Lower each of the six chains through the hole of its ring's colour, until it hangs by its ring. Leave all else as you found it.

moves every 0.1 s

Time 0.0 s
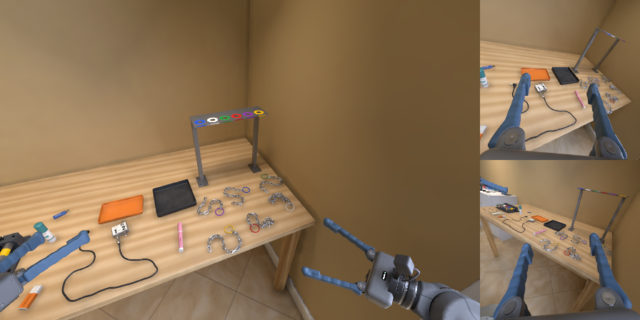C536 R547625323422513562555467577124e613633203 L388619325514528595598482491124e383531308

L500500500500500500460
L494501509495498498460e523497518
L484502524487495494460e565503547
L476505541481496503500e610521571
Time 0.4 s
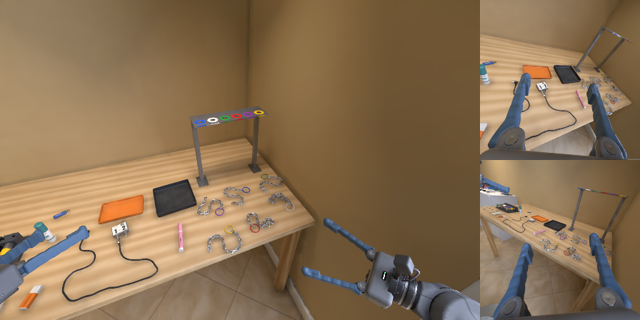C536 R547625323422513562555467577124e613633203 L386619327514532594597479493124e390530314

L471509554481502526500e639550574
L472514561487510550462e640577557
L474518563493518564500e618588534
L477521558500523568500e584587514
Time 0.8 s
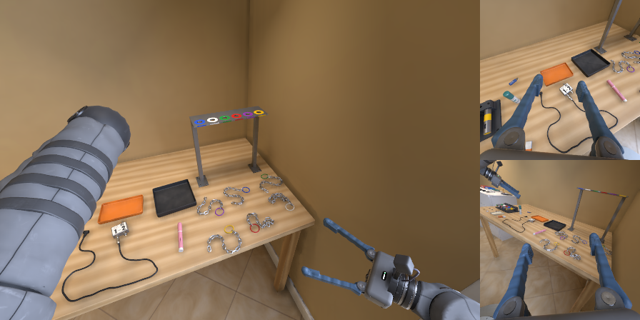C536 R547625323422513562555467577124e612633202 L374624349501553585594529481075e433550334

L480521549505528567500e550581501
L485519538508533565500e525579494
L491514528508539562500e510581487
L499508520505543559500e503583481
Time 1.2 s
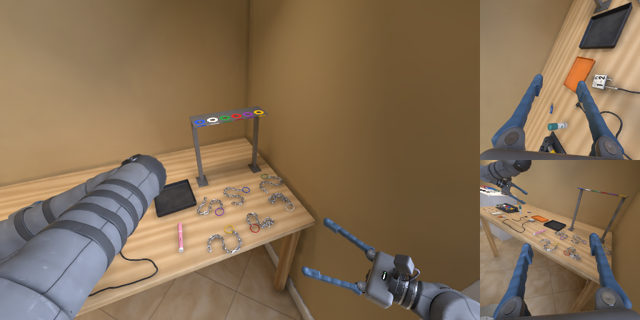C536 R547625323422513562555467577124e613633203 L370629361498546589546579460075e446577334

L508503515502546558500e502583474
L518499513498547557500e505579468
L528498513496547557500e510570465
L538497514495546557500e515560464
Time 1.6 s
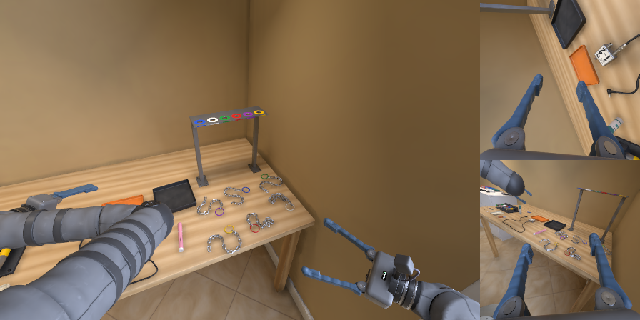C536 R547625323422513562555467577124e613633203 L374630366514552584464582455075e447604324

L548497514495546556500e521552463
L557498513494547555500
L565500511494548555500
L573502509495549553500
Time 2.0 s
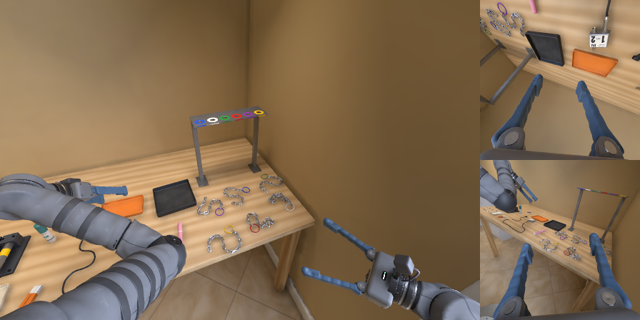C536 R547625323422513562555467577124e613633203 L395629371516572568403525496075e455621311

L579505508495550552500e536530459
L581507505495550550500e536526458
L580510503495549547500e532524457
L577511501496549545500e510530453
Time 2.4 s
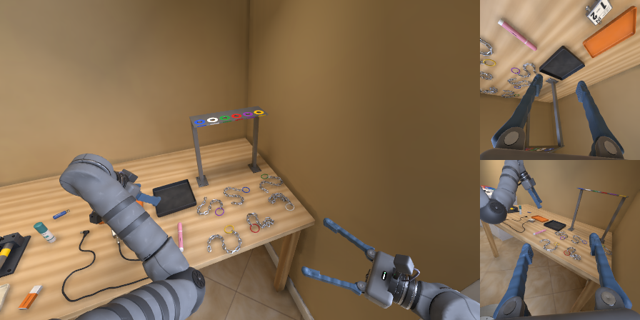C536 R547625323422513562555467577124e613633203 L422632372506583556419471551075e467630297

L575515498496549543500e494533452
L575520495495549543500e477535453
L575525492496550543500e479530454
L574530490498551543500e476526456
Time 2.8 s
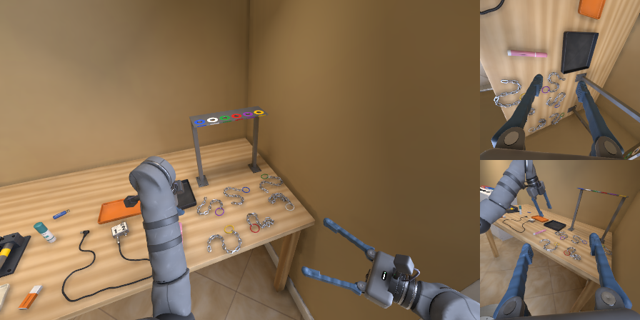C536 R547625323422512562555467577124e613633203 L448638371492585552483448584075e464641281

L573535488500553543500e479523453
L573539487502553545500e477520454
L573542486503553546500e477517457
L572543486503552548500e475513466
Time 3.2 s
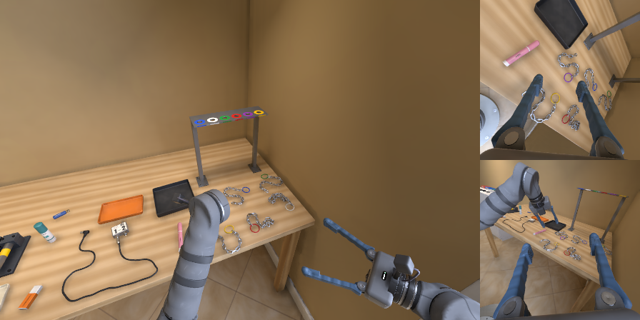C536 R547625323422513562555467577124e613633203 L470649367483579559552456574075e457648266

L570544485503549548500
L565542486503544546500
L546531490503531533500
L524517495
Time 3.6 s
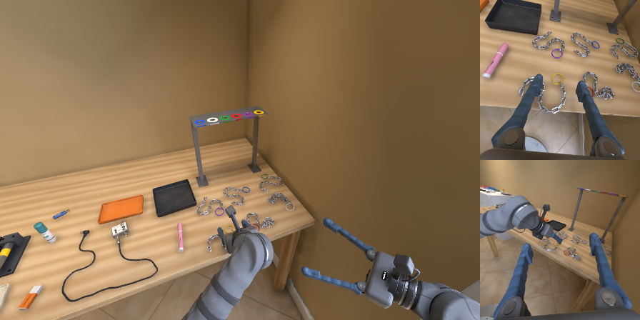C536 R547625323422513562555467577124e613633203 L493664362478565573595498531075e452650259

L506505500501506505500
hold
hold
hold
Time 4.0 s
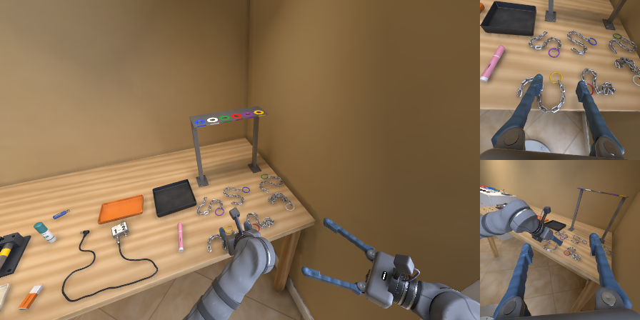C536 R547625323422513562555467577124e613633203 L494664362479564574596500528075e451650259

hold
hold
L499500501
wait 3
L500502502500500500465
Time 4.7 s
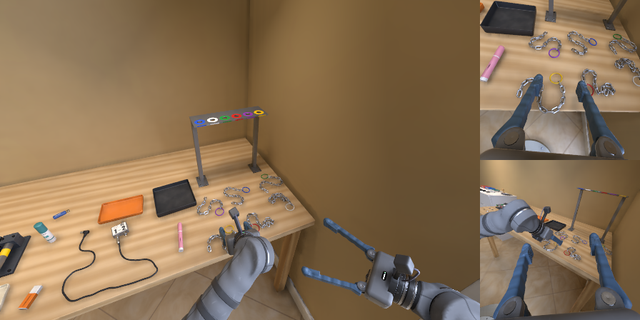C536 R547625323422513562555467577124e613633203 L494664362479564574596500528075e451650259

L500504503
L501507506
L501510507
L502512508
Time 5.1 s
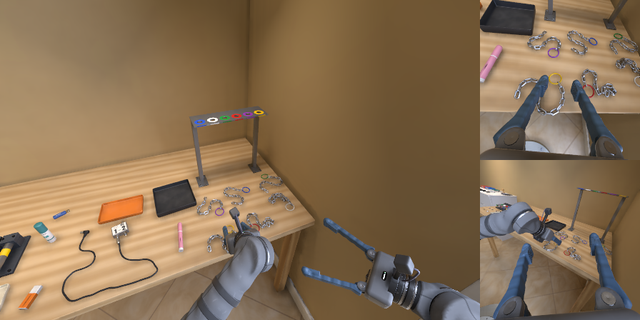C536 R547625323422513562555467577124e613633203 L494666364479564574596500528040e451650260

L502513508
L501513507
L501513507
L501515505
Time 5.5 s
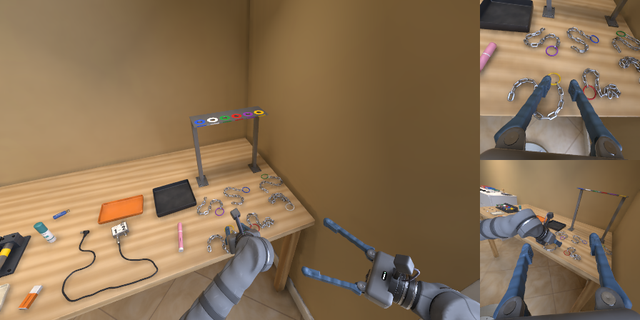C536 R547625323422513562555467577124e613633203 L494671366478564574596500528040e451650262

L501517503
L500516501
L500513500
L500508500
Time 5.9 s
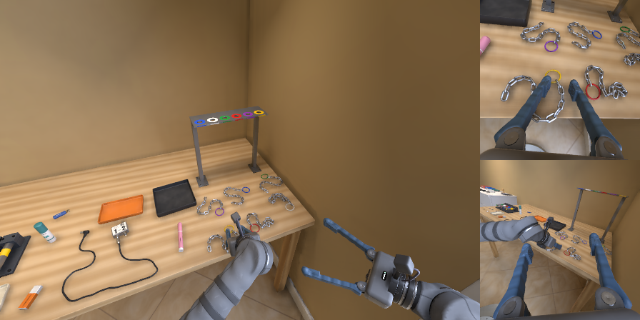C536 R547625323422513562555467577124e613633203 L494676367478564574596500528040e450650262

hold
hold
L500504500499500500490
L500504500499500500490
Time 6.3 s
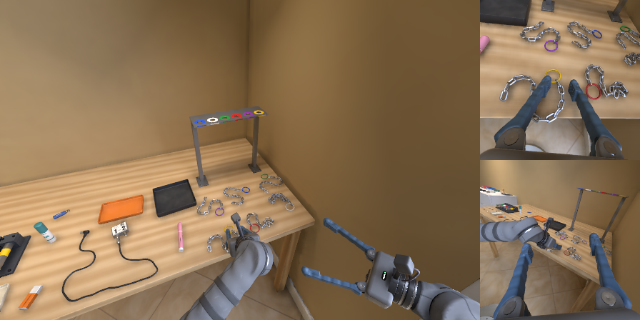C536 R547625323422513562555467577124e613633203 L495676367479564574596500528040e450650262

L500504500499500500490
L499504500499500500465
L499503500
hold
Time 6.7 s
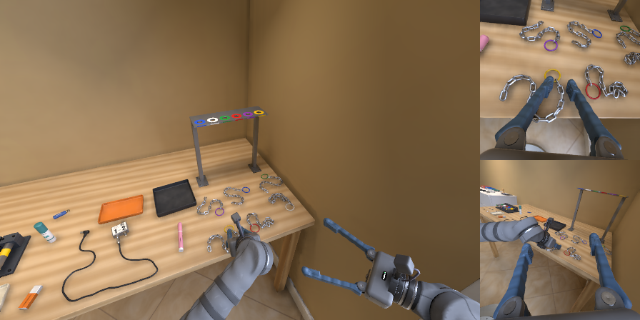C536 R547625323422512562555467577124e613633203 L495676367479564574596500528029e450650262

L499503500
hold
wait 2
L498496500e497500503
L496488500
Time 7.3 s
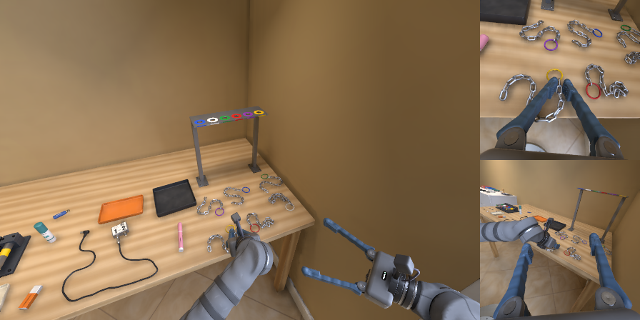C536 R547625323422513562555467577124e613633203 L495676367479565573596500528011e450650262

L492471499
L487453497
L479437495
L472426494
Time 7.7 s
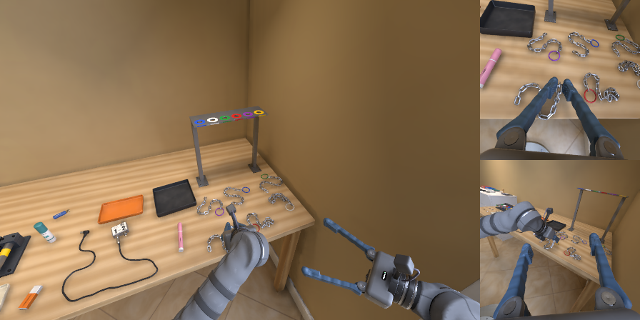C536 R547625323422512562555467577124e613633203 L492666367479565573596500527011e449650262

L468420493502500501500e506497510
L469418494503500501500e510496514
L475418496506502501500
L482420499508504501500
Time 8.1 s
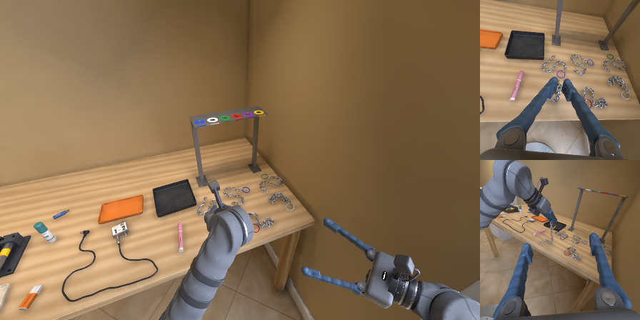C536 R547625323422512562555467577124e613633203 L481636364481563576597499526011e452649266

L492425505510506501500
L500430511512507501500
L506434518513507501500
L510434523514508501500
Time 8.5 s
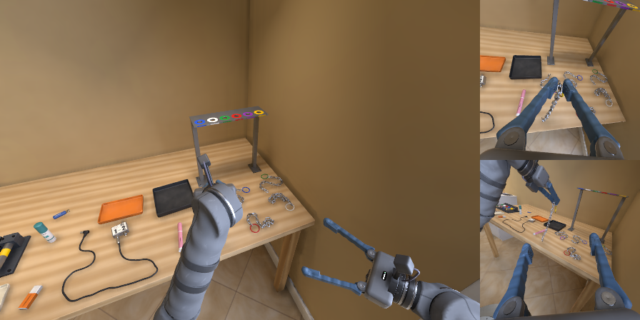C536 R547625323422513562555467577124e613633203 L479612367486552584598497518011e457645275

L513430530514508501500e503478547
L516426535514509501500
L518422542514509501500
L520419547514509501500
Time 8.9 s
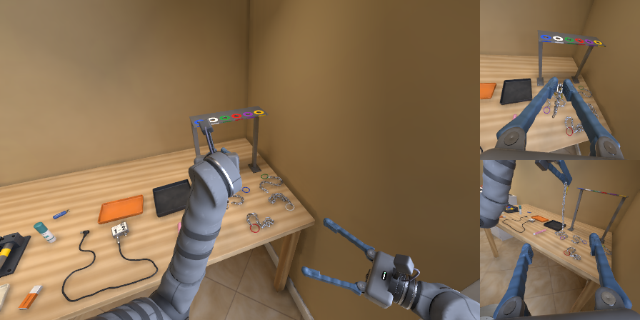C536 R547625323422513562555467577124e613633203 L483591377493540591599496509011e459636292

L522418551514509500500
L524418554515509500500
L525418555515510500500
L525418555515510500500
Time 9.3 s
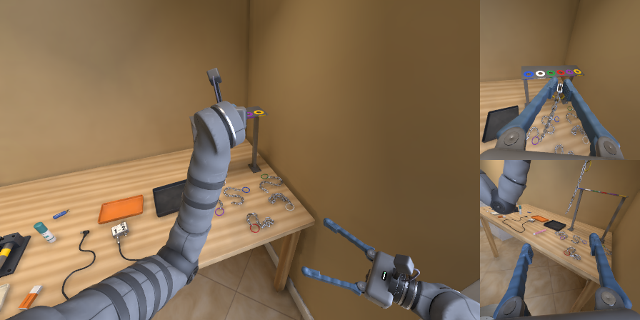C536 R547625323422513562555467577124e613633203 L492560397503524597600497498011e463620310

L524418555514510500500
L524419555514509500500
L524419556513508500500e510440530
L525421556511507500500e511435527
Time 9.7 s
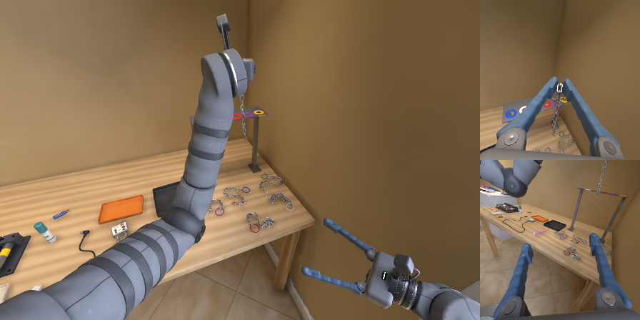C536 R547625323422513562555467577124e613633203 L500532416513509599599499488011e467600322

L524430555508505500500e512432522
L524443554
L524463554503502500500
L523479554
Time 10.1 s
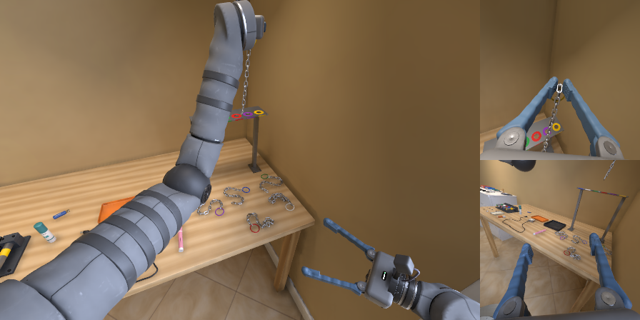C536 R547625323422513562555467577124e613633203 L508511435516503599599500484011e472576329

L522493551
L520499547
L518504540
L515508535
